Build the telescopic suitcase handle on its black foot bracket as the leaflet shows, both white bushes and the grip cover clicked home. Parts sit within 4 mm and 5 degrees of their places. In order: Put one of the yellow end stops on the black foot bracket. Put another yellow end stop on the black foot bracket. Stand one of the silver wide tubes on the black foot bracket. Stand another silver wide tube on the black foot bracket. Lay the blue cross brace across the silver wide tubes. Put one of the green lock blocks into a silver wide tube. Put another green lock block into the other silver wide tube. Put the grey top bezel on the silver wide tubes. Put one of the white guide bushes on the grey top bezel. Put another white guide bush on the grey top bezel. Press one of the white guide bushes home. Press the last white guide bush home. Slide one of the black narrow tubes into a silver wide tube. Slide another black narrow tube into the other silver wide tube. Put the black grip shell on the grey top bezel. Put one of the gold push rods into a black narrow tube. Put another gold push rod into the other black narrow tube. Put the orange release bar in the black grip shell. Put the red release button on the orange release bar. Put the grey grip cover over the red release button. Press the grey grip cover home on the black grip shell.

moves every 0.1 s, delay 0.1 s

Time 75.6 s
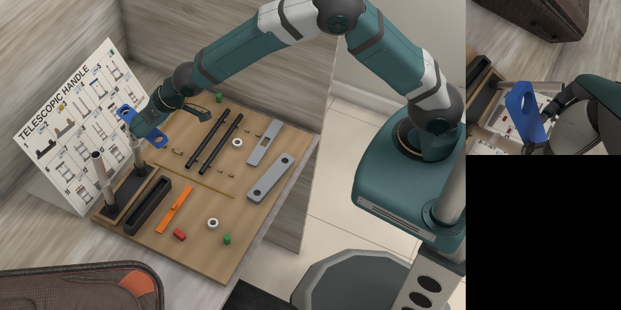C551 R449786501479582554423520440020t515521624i515567625m507545563e551682486

R498502500499502499500
R495501499496505497500
R493501498493508494500
R492500498492511493500t502514497
R492500498491512493500
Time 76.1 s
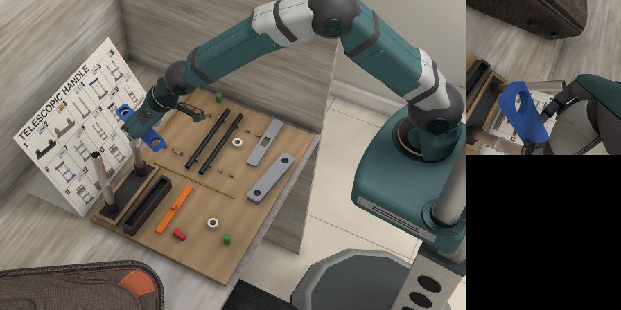C551 R448787501486585550420520444020t515521624i515567625m507545563e549685486

R492500498492512494500
R492500497492512495500
R491500497492513495500
R491500498492513495500
R490500499492513496500
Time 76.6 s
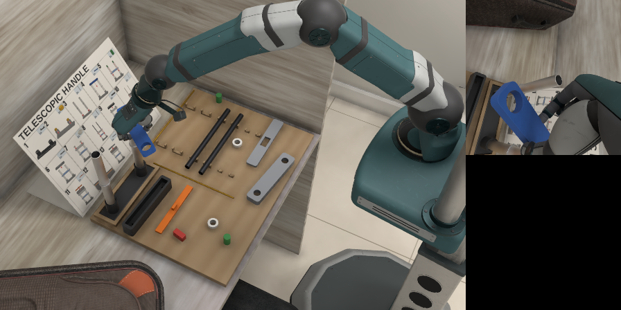C551 R444787499507593536411522461020t516521624i515567625m507545563e544690486

R490500499493514497500
R491500499493514497500
R490500499493514498500
R490500499493514498500
R490500500493514499500
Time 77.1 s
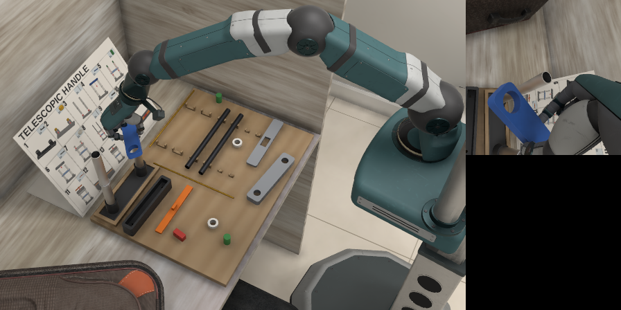C551 R439787498519596521405523480020t516521624i515567625m507545563e539697487

R490500501494514499500
R491500501494514499500
R491500501494515499500
R490500502494515500500
R490500503494515500500
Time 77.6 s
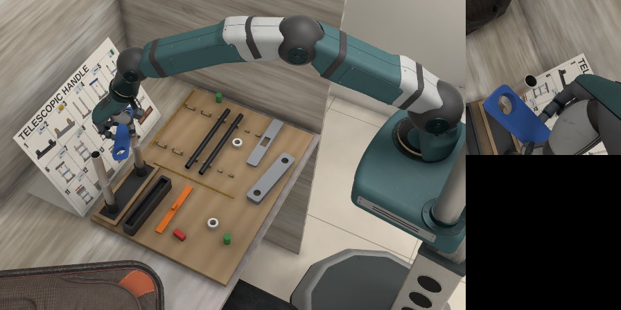C551 R435787498524597504403524503020t516521624i515567625m507545563e535704488

R491500503494515501500
R491501503494515501500
R491500503494514501500
R491500504494514501500
R491500503494515502500
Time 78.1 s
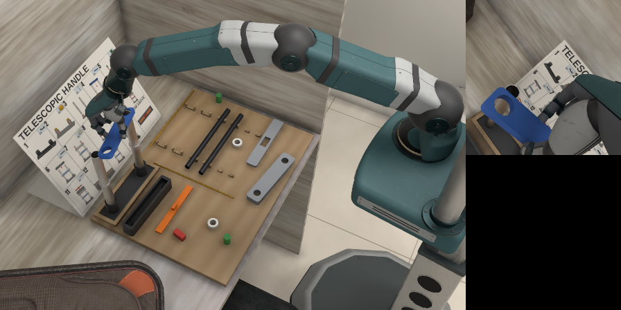C551 R430788499522597487406525525020t516521624i515567625m507545563e532710490

R493501503494515502500
R493501502494514502500t500514497
R494501502495512502500
R495501501496510502500
R497500501497506501500
